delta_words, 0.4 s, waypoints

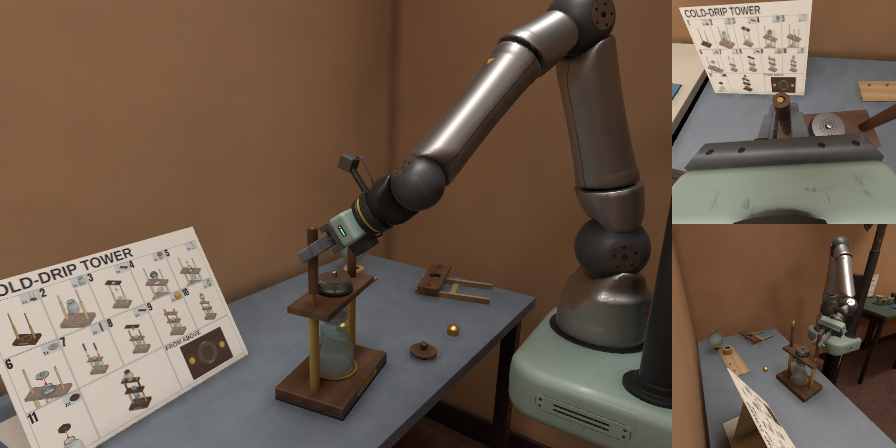R -43 262 769, -72 59 36, 45 1 89, 17. Base. Camera 550, 0 27 96, 100 0 0

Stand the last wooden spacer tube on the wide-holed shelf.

R down 24 tipaway 1 close 10 B500499500
